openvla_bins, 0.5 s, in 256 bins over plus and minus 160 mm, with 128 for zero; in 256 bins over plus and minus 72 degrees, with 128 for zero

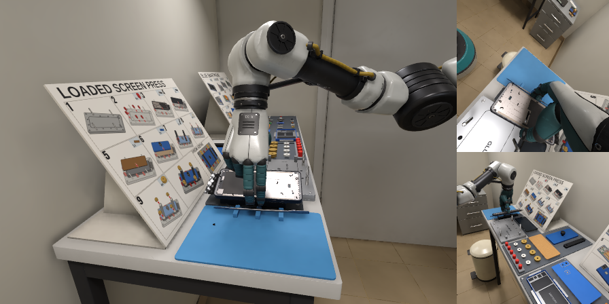R 57 56 452, 11 78 62, -20 63 -75, 70, tips 15 5 124, 24 89 125, 7 90 125, -10 42 56, -22 41 51. Base. Camera 240, -6 -95 -31

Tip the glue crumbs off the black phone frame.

125 122 118 161 129 121 147 128 128 128 128 128 128 128 128 128 128 128 128 128 128 128 128 128 128
